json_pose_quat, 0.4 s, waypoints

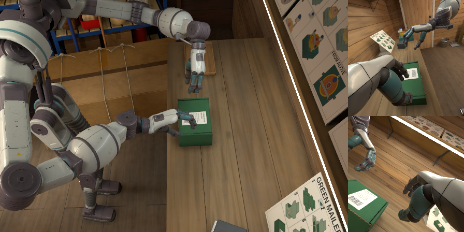R 607 -221 186, 60 17 -78, 75 20 63, 52, tips 21 20 153, 33 93 155, 9 93 155. L 619 56 174, -26 -15 -95, -36 93 -5, 50, tips 21 -23 153, 34 -93 155, 9 -93 154. Base. Camera 693 -1173 1278, -9 68 -73, 100 7 -5
{"right": {"position": [0.607, -0.221, 0.186], "rotation": [0.198, 0.575, 0.748, 0.266], "gripper": 0.052, "thumb": [0.021, 0.020, 0.153], "index": [0.033, 0.093, 0.155], "middle": [0.009, 0.093, 0.155]}, "left": {"position": [0.619, 0.056, 0.174], "rotation": [0.145, 0.177, -0.972, 0.053], "gripper": 0.050, "thumb": [0.021, -0.023, 0.153], "index": [0.034, -0.093, 0.155], "middle": [0.009, -0.093, 0.154]}, "base": [0.000, 0.000, 0.000]}

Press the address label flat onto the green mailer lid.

{"right": {"position": [0.605, -0.247, 0.193], "rotation": [0.161, 0.558, 0.775, 0.250], "gripper": 0.050, "thumb": [0.021, 0.023, 0.153]}, "left": {"position": [0.607, 0.104, 0.179], "rotation": [0.124, 0.227, -0.964, 0.060]}}
